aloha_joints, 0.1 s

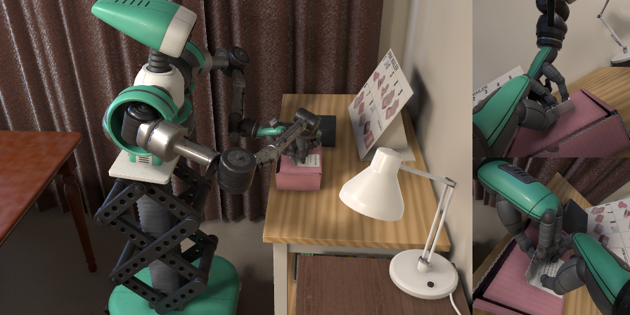R joints 79 22 -79 87 90 -59 -30, 483 81 881, 0 1 -100, 3 100 1, 30, tips 15 24 124, 24 69 125, 6 69 125, -10 40 66, -22 39 60. L joints 72 59 -108 138 147 72 -69, 445 83 894, 64 -23 -73, -74 5 -67, 0, tips 16 -38 124, 23 -50 125, 6 -48 125, -10 -43 56, -22 -42 51. Torso joints 235. Base. Camera 514 -1415 1798, -15 84 -52, 99 14 -5
[1.263, 1.026, -1.891, 2.402, 2.557, 1.262, -1.208, 0.00, 0.016, -0.038, 0.124, 0.023, -0.050, 0.125, 0.006, -0.048, 0.125, -0.010, -0.043, 0.056, -0.022, -0.042, 0.051, 1.381, 0.384, -1.374, 1.515, 1.572, -1.038, -0.522, 0.31, 0.015, 0.024, 0.124, 0.024, 0.069, 0.125, 0.006, 0.069, 0.125, -0.010, 0.040, 0.066, -0.022, 0.039, 0.060, 0.235, 0.000, 0.000, 0.000]

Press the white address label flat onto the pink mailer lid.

[1.262, 1.025, -1.891, 2.400, 2.556, 1.262, -1.207, 0.00, 0.016, -0.048, 0.120, 0.022, -0.045, 0.123, 0.006, -0.043, 0.122, -0.010, -0.043, 0.055, -0.022, -0.042, 0.051, 1.378, 0.383, -1.378, 1.513, 1.572, -1.032, -0.525, 0.31, 0.015, 0.025, 0.124, 0.024, 0.069, 0.125, 0.006, 0.069, 0.126, -0.010, 0.040, 0.066, -0.021, 0.039, 0.060, 0.235, 0.000, 0.000, 0.000]
